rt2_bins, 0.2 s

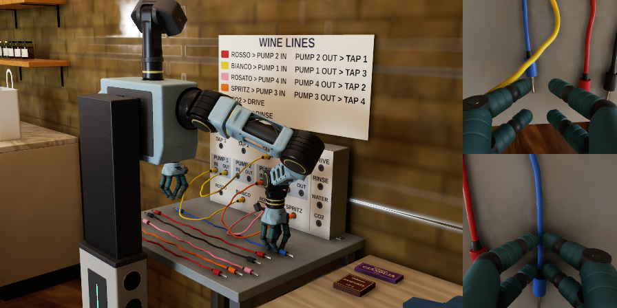R 330 -249 17, 0 0 -100, 100 -2 0, 1, tips 18 -8 133, 19 10 132, -19 10 132, -19 -9 132. L 337 287 70, 0 0 -100, -100 7 0, 16, tips 19 16 131, 19 -16 131, -19 -16 131, -19 16 131. Base. Camera -872 -1325 663, 67 71 -21, 73 -68 1

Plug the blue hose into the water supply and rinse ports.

0 128 139 128 128 128 128 255 128 128 128 128 129 128 128 128 129 128 128 128 128 128 128 128 128 128 218 128 128 128 128 128 128 128 128 128 128 128 128 128 128 128
